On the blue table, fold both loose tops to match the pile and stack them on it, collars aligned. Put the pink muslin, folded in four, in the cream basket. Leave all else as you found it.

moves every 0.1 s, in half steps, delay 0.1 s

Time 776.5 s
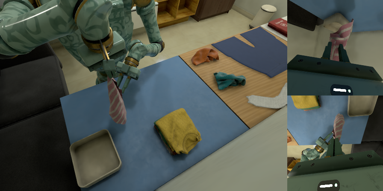C556 R473588329502599512419509441002e405558331 L472638346463550422590500457023e522645445

L492508489
L492506489
L495504493
L497502498
hold
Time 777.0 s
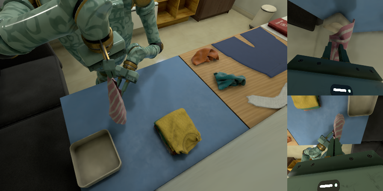C556 R473588329502599512419509441002e405558331 L471640343463550422590499457023e520645443

hold
L500500500
hold
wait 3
L499500502500500500490
L500500500500500500490
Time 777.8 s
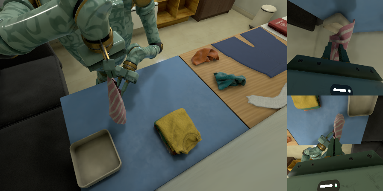C556 R473588329502599512419509441002e405558331 L470640343463550422590499457013e520645443

L500498500500500500503
hold
hold
L499500502500500500492
L499500502500500500492
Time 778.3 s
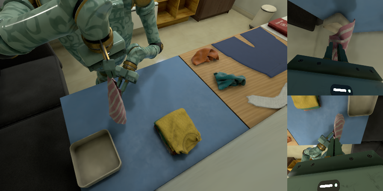C556 R473588329502599512419509441002e405558331 L471640343463550422590499457006e520645443

L499500502500500500504
hold
L500500500500500500495
L500498500500500500495
L500498500500500500495
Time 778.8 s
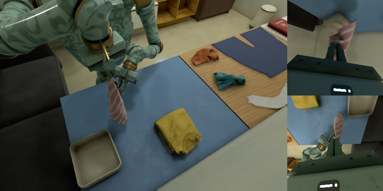C556 R473588329502599512419509441002e405558331 L470640343463550422590500457010e520645443

hold
hold
hold
hold
hold
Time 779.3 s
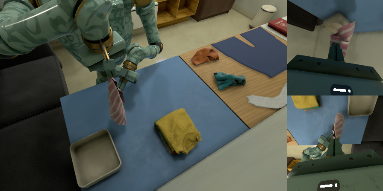C556 R473588329502599512419509441002e405558331 L471640343463550422590500457002e520645443

hold
hold
hold
hold
hold
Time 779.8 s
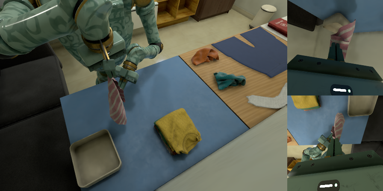C556 R473588329502599512419509441002e405558331 L470640343463550422590500457002e520645443

hold
hold
hold
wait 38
L501500503
R499500502500504500500 L504498505500502500500
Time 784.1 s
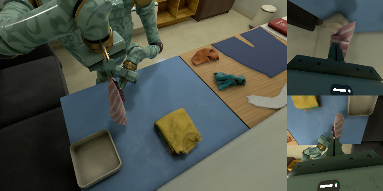C556 R473588329502599512419509441002e405558331 L471640343463550422590500457002e520645443

R499500502500508500500 L507498508503506499500
R497498501500514500500 L510496510503508499500
R495498502500518500500 L516496513504510497500
R494500503500522500500 L518494517504512497500
R494500503500526500500 L522492519504514497500
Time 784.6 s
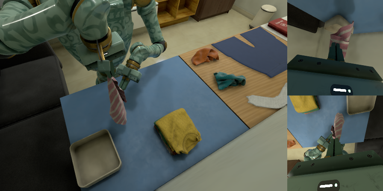C556 R473588329503599512412509453002e403557331 L474639346458553426587500450002e528642443

R494500503500530500500 L524490518505516496500
R494500503500530500500 L526488519505518496500
R492500502500530500500 L524488518506516497500
R494500503500530500500 L523488517506516497500
R494502503500530500500 L524486515505516496500
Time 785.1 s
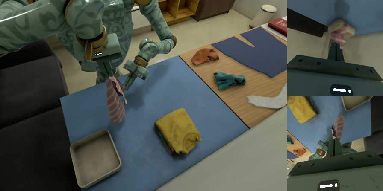C556 R471588330506599511403508479002e399555330 L480636351449557435579500438002e542633443

R492502502500530500500 L525486516507516492500
R492500502500530500500 L526486515509514489500
R491502504500528500500 L526484515510512485500
R491504504500528500500 L529482514510510485500
R491504504500530500500 L530478512510510485500
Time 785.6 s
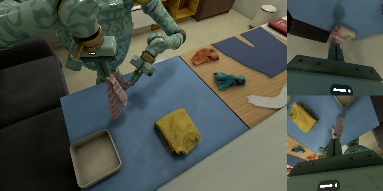C556 R469589331509599508401508506002e394553329 L488632355449567446571497429002e553622439

R490504501500530500500 L528476511511512483500
R489504503500530500500 L529476509511512483500
R489506503500530500500 L530474508511512483500e523460471
R489506503500530500500 L529474509511512483500
R491506504500530500500 L527476508511510483500
